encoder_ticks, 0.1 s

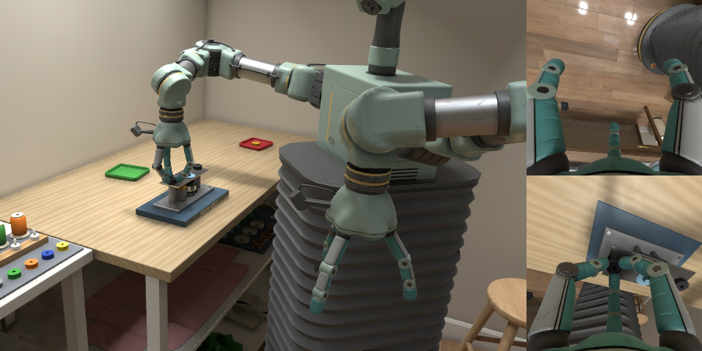R joints 101 43 -102 111 -115 100 -3, 464 -204 107, 0 0 -100, -78 -63 0, 19, tips 0 -18 145, 15 8 145, -15 9 145. L joints 15 112 -14 132 -100 93 -84, 280 428 175, 0 0 -100, 0 -100 0, 142, tips 0 82 147, 71 -41 147, -71 -41 147. Torso joints 304. Base. Camera 599 954 555, -29 -89 -35, -96 29 6
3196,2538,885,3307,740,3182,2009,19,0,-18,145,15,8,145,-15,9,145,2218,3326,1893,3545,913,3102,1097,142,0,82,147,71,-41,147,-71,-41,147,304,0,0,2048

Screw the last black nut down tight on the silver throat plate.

3159,2541,936,3306,705,3228,2406,4,0,-7,141,2,2,138,-3,0,138,2218,3326,1892,3545,913,3102,1097,142,0,82,147,71,-41,147,-71,-41,147,304,0,0,2048
